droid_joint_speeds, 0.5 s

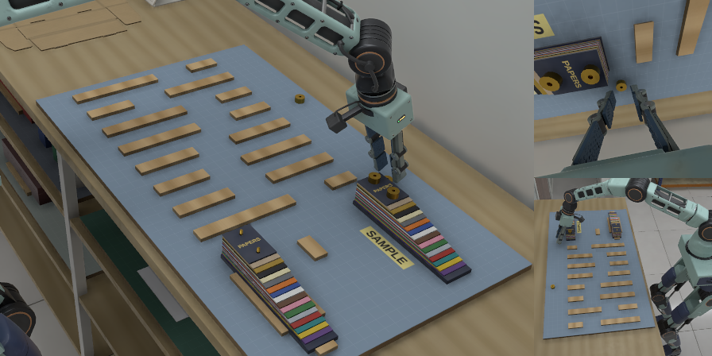R joints 22 67 -9 53 27 45 -47, 727 -277 55, 35 4 -94, -12 99 0, 32. Torso joints 397. Base. Camera -142 -1113 894, 47 65 -60, 83 -55 5

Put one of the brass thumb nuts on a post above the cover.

[0.01, 0.05, 0.01, -0.01, 0.00, -0.04, -0.01, 0.77, 0.000, 0.000, 0.000, 0.000]
